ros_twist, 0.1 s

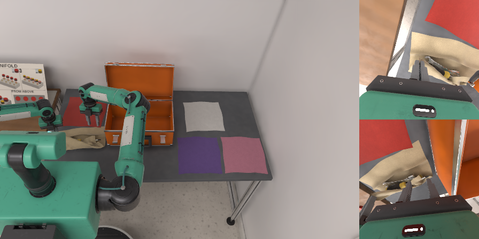R 624 6 121, -29 -3 -96, -14 -99 7, 40. L 581 213 80, -1 0 -100, 25 -97 0, 2. Base. Camera -331 -364 1329, 64 -8 -77, -3 -100 8

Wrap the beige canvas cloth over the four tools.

right_twist: {linear: {x: -0.005, y: 0.007, z: -0.024}, angular: {x: -0.29, y: 0.12, z: -0.65}}
right_gripper: {position: 0.037}
left_twist: {linear: {x: 0.001, y: -0.009, z: -0.033}, angular: {x: 0.00, y: 0.00, z: 0.00}}
left_gripper: {position: 0.005}
cmd_vel: {linear: {x: 0.000, y: 0.000}, angular: {z: 0.00}}
